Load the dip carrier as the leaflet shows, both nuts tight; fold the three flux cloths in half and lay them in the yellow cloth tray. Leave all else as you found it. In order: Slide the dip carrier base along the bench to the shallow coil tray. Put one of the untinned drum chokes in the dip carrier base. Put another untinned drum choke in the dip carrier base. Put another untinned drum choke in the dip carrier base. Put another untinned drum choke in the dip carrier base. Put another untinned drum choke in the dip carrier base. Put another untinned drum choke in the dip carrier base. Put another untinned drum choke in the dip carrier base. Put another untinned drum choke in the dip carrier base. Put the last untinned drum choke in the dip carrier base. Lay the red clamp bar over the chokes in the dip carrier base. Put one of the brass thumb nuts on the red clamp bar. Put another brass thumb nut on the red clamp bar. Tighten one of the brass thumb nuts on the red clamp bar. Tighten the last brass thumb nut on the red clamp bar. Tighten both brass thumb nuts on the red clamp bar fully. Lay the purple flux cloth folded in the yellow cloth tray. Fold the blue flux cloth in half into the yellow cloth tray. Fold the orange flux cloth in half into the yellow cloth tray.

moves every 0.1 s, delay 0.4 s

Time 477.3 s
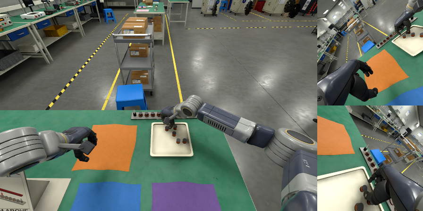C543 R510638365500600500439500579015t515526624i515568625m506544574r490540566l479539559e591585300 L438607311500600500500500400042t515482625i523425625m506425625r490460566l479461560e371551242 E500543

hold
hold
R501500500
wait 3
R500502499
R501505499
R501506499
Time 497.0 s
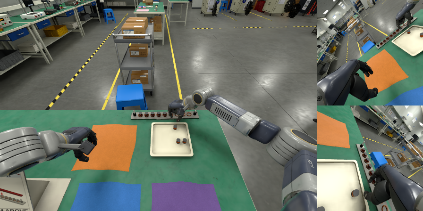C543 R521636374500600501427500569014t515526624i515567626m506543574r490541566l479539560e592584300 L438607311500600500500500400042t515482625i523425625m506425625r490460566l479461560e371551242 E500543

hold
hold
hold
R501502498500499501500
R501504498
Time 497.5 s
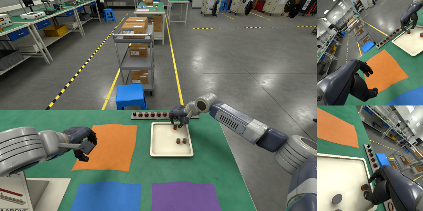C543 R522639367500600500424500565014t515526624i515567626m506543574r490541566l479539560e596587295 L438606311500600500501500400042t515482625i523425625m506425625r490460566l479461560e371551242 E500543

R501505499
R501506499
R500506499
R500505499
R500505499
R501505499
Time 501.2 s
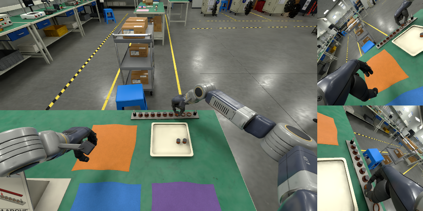C543 R525635386500600500436500577007t515531624i515561626m507545563r490542556l478541551e588583303 L438607311500600500501500400042t515482625i523425625m506425625r490460566l479461560e371551242 E500543

R500506500
R501506498
R501506498
R501504499
hold
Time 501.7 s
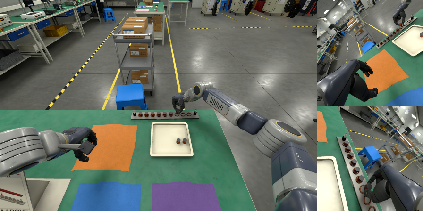C543 R526637392500600500439500579007t515531624i515561626m507545563r490542556l478541551e583582305 L438607311500600500501500400042t515482625i523425625m506425625r490460566l479461560e371551242 E500543

hold
hold
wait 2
R500500499
R500501499
R500502498
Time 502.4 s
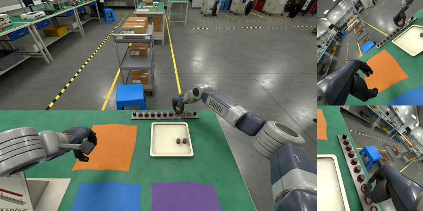C543 R526640392500600501439500579007t515531624i515561626m507545563r490542556l478541551e583583305 L438607311500600500501500400042t515482625i523425625m506425625r490460566l479461560e371551242 E500543

R500502498
R501502499
R501503499
R500503499
R500502499
R500502499
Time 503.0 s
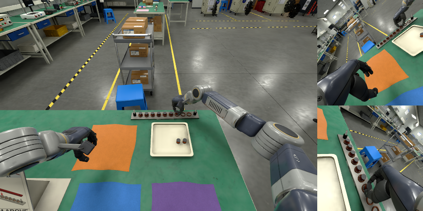C543 R526641392500600501439500579007t515531624i515561626m507545563r490542556l478541551e583584305 L438607311500600500501500400042t515482625i523425625m506425625r490460566l479461560e371551242 E500543

hold
hold
R501500499
hold
hold
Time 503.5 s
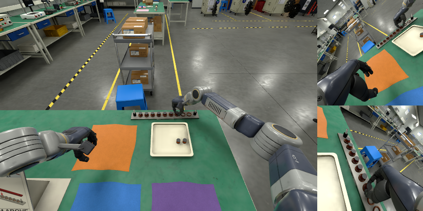C543 R526643392500600501439500579007t515531624i515561626m507545563r490542556l478541551e582585305 L438607311500600500501500400042t515482625i523425625m506425625r490460566l479461560e371551242 E500543

Rt501504499i501496499
Rt500499500i500499500
Rt500498500i500501500
Rt500497500i500503500
Rt500497500i499504500
R500500498t500496500i499506500m500500502r500499502l500499502
Rt500498500m500497504r500499504l500499504
Rm500499507l500499503
Rm500500504r500499506l501499505
Rm500500503l501499504
Rm500500502r500499505l501499504
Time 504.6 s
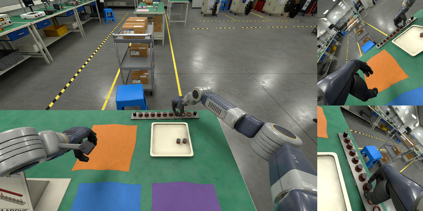C543 R526643392500600501439500579014t515526624i515566626m507545563r490542557l478541552e582585305 L438607311500600500501500400042t515482625i523425625m506425625r490460566l479461560e371551242 E500543

Rr500500502
R501496499m500500502
R501492499m499500502r500500501
R500488496m499500502
R499485491m500500502
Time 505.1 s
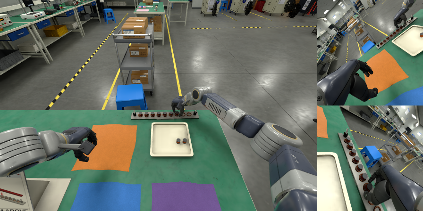C543 R526643391500600501439500579015t514526624i515569626m507543570r490540564l479539558e582585305 L438607311500600500501500400042t515482625i523425625m506425625r490460566l479461560e371551242 E500543

R499486483e514493495
R498489473m500501502e519495491
R497493466499501500500e521499487
R496498464499502500500e519503486
R496500464e517505485
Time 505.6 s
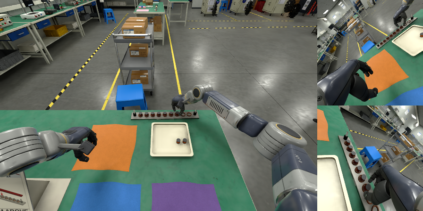C543 R526638390500600501439500579015t514526624i515569626m506543572r490540566l479539559e585584304 L438607311500600500501500400042t515482625i523425625m506425625r490460566l479461560e371551242 E500543

R496501464500501501500e515505485
R496501464499502501500e514504486
R496501464
R496501464499501500500
R496500464500501500500
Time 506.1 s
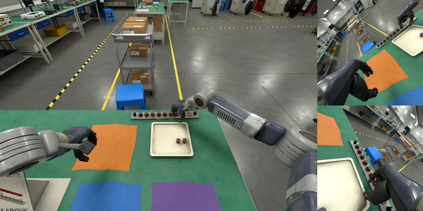C543 R524635373501600501441500580016t514526624i515569626m506543574r490540566l479539559e596583297 L438606311500600500500500400042t515482625i523425625m506425625r490460566l479461560e371551242 E500543

R496502467500501500500
R497505472e504505491
R498506479
R498504486
R499502491
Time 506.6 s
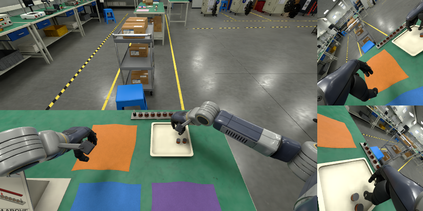C543 R521636353500600500443500582016t514526624i515569626m506543574r490540566l479539559e603587289 L438606311500600500500500400042t515482625i523425625m506425625r490460566l479461560e371551242 E500543

R500501495
R500501497
hold
hold
hold
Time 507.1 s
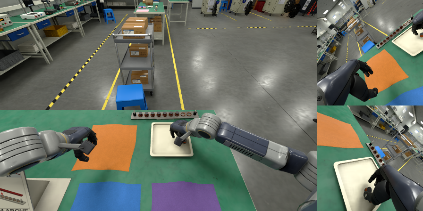C543 R520638343500600500443500582016t514526624i515569626m506543574r490540566l479539559e605590284 L438607311500600500501500400042t515482625i523425625m506425625r490460566l479461560e371551242 E500543

R502500500
R503500501500501500500
R504500502
R505500503500501500500
R507501504500502499500
R508502504
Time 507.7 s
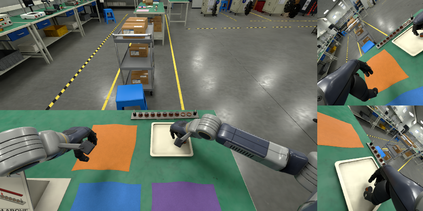C543 R520639343500600500443500582016t514526624i515569626m506543574r490540566l479539559e605590284 L438607311500600500501500400042t515482625i523425625m506425625r490460566l479461560e371551242 E500543

R505505503500501500500
R502507501
R501508499
R500507499
R500504499
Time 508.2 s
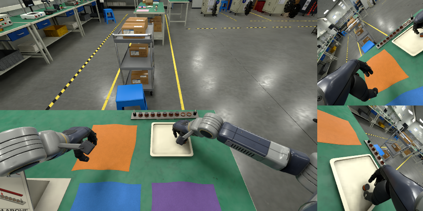C543 R524640345501600500446501584016t514526624i515569626m506543574r490540566l479539559e605590283 L438607311500600500501500400042t515482625i523425625m506425625r490460566l479461560e371551242 E500543

R500503499
hold
hold
hold
Rt501505500i501493500
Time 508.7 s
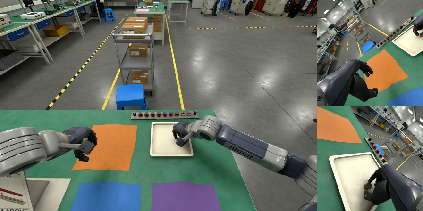C543 R524644345500600500446501584016t514526624i515569626m506543574r490540566l479539559e605592282 L438607311500600500501500400042t515482625i523425625m506425625r490460566l479461560e371551242 E500543

R500499500501501500500
Rt501505500i501493500
Rt500504500i501493499
Rt500500499i500497499
Rt500504499i500494498m500500499r500500499l500500499
Rt501509497i501491497m500500497r500500497l501500497
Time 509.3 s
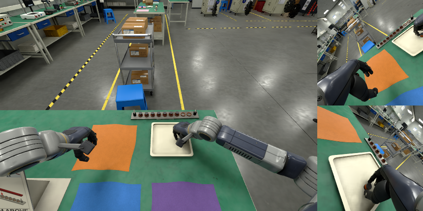C543 R524644346500600500446500584009t515530624i516563626m506544574r490540566l479539559e605593282 L438607311500600500501500400042t515482625i523425625m506425625r490460566l479461560e371551242 E500543

hold
Rm500500497r500500497
Rm500500497r500500497l501500497
Rm500500497
Rm500500497r500500497
